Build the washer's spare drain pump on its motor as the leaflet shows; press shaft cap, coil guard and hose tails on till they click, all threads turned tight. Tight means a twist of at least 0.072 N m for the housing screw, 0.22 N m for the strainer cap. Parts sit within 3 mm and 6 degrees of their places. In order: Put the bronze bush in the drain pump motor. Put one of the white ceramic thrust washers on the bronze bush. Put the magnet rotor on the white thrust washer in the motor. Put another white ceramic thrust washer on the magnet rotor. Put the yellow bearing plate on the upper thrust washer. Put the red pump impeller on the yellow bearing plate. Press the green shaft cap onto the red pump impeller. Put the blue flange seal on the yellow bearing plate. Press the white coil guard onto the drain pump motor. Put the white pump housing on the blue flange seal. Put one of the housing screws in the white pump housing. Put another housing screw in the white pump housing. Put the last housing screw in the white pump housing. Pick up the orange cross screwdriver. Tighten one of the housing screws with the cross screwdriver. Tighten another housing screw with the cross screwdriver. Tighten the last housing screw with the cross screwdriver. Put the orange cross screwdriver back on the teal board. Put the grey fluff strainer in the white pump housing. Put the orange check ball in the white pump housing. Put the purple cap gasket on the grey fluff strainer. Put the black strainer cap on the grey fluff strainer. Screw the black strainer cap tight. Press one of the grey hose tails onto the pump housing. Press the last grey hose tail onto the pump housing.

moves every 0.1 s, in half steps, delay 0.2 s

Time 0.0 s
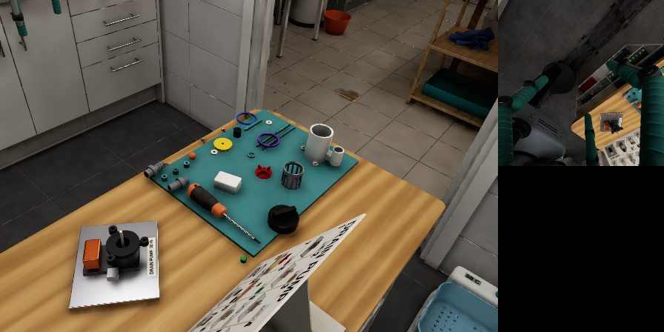C540 R391595466500600500567500574128e381511409

hold
B500503500
B500510500
B500520500
B499530500
B499540500
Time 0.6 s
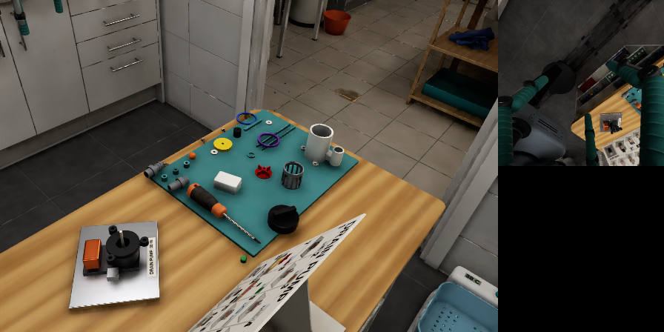C540 R393595467501600500567500574128e382511410

B499547500
B499554500
B499559500
B498563500
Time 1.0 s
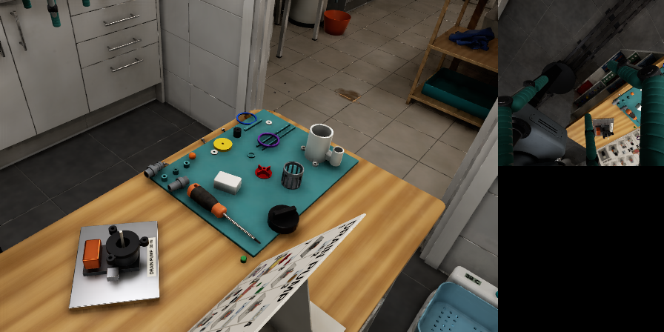C540 R405595482500600500567500574128e393511423

B499565500
B499567500
B498567500
B499564500
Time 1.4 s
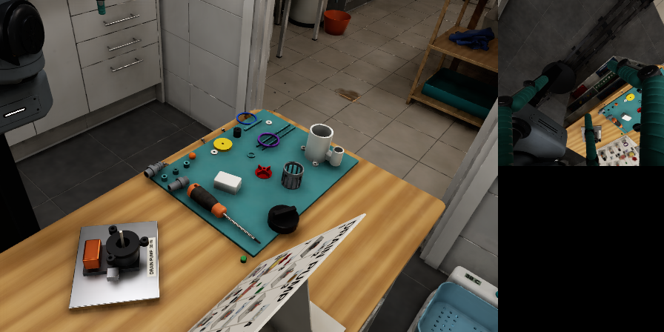C540 R424595503500600500567500574128e411511444

B499560500
B499556500
B499549500
B499541500
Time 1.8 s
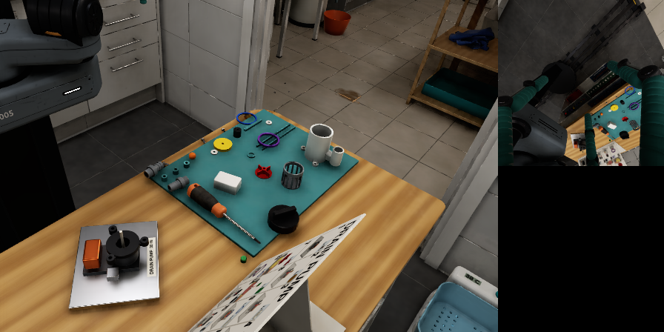C540 R442595525500600500567500574128e429512466

B500533500
B499524500
B499514500
hold
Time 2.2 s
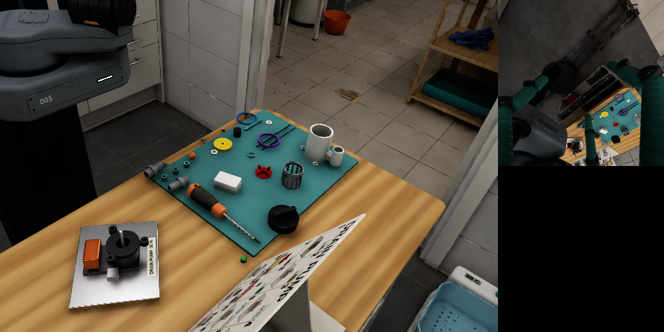C540 R453595538500600500567500574128e442512480

hold
hold
hold
hold
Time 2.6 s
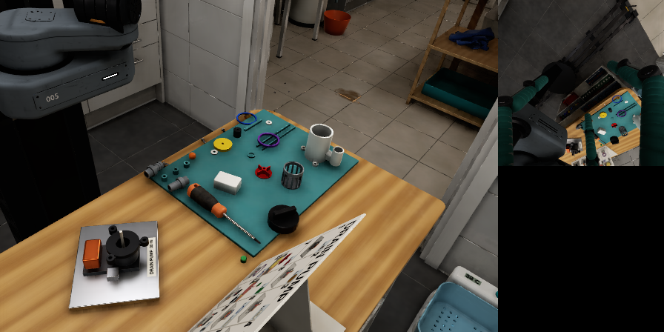C540 R454595539500600500567500574128e444512483

hold
hold
hold
hold
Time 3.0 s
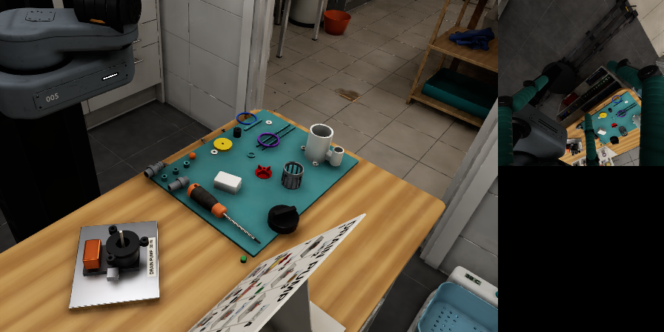C540 R454595539500600500567500574128e444511483

R514512490500504500460
R530526476500506500460
R550542460500510500460
R566556448500516500460
R576566440500518500460
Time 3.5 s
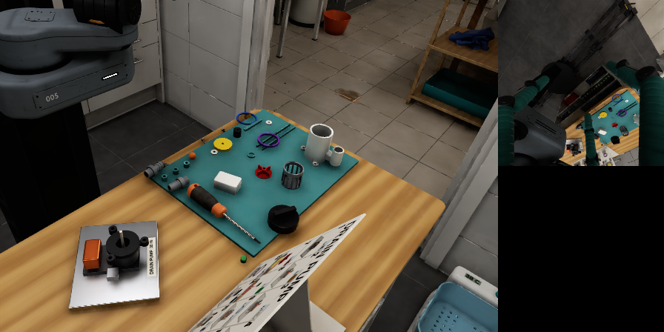C540 R458598537500600500569500573122e445512481

R580570438502518500464
R580570436502520500500
R582570436500520500500
R582572436500518500500
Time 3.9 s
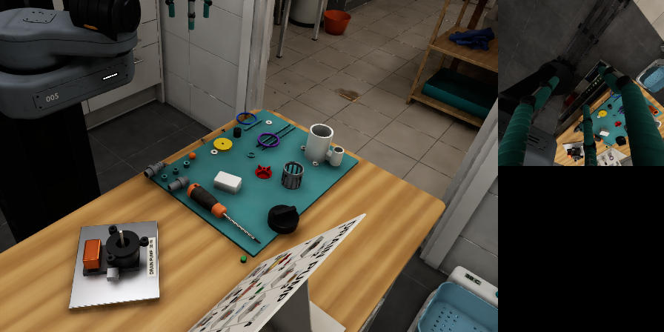C540 R473612525500600500577500563088e453513476

R582572436500518498500
R580572436502520498500
R580574438502520498500
R580576440500518498500
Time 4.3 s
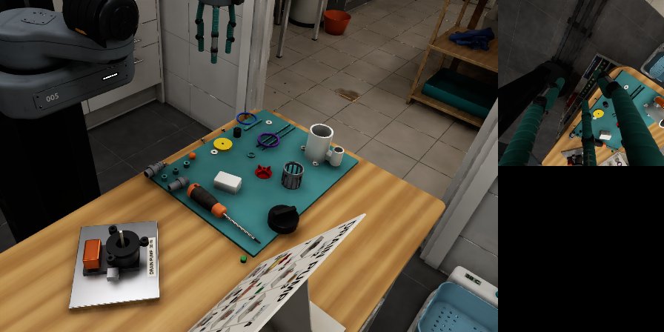C540 R491628510499600499586501551070e464519473

R576578444500518498500
R562576454500516498500
R546566464500512498500
R526550480500508498500
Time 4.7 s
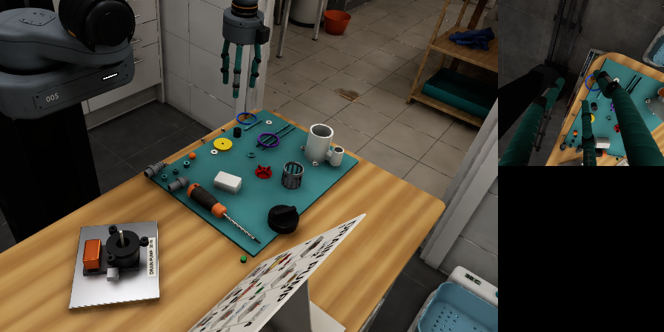C540 R508645497499600500592501538070e479529471

R510534494502506498500
R502516502
R500506502500500498500
hold
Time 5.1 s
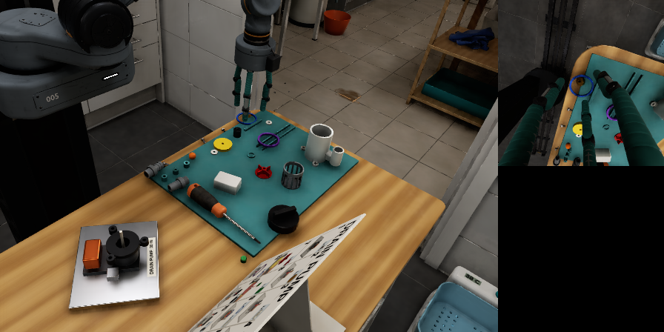C540 R515657492499600500595501531070e486537470

hold
hold
hold
hold
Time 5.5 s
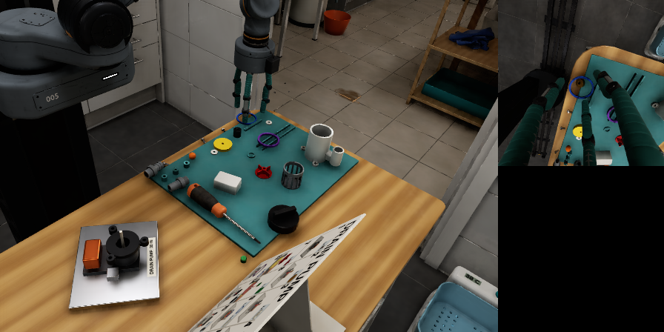C540 R515658492500600500595500531070e486538471

R498502492
R496504486
R496508488
R496512492
R498510498
R500506500
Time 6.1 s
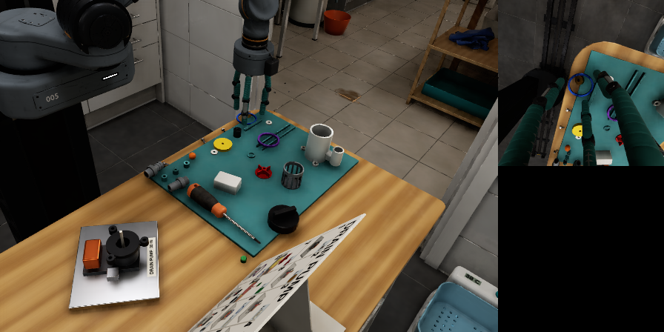C540 R514659490500600500595500531070e486538470

hold
R500502500
R500500500500500500482
hold
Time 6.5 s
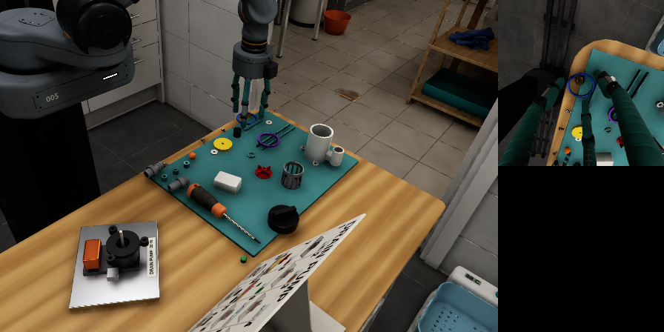C540 R514661489500600500595500531070e487539470

hold
hold
hold
hold
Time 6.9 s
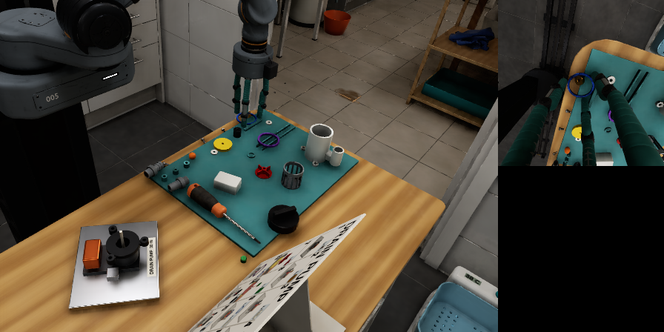C540 R514661489500600500595500531057e487539470

hold
hold
R500482500
R500462500
R504448494
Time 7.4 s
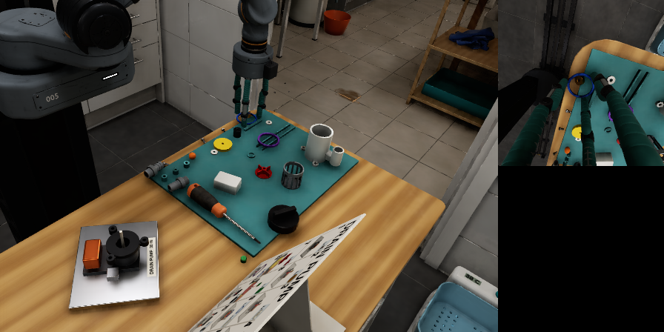C540 R514661489500600500595500531056e487539470

R512444482
R526444458
R542444434
R552448418500500500500
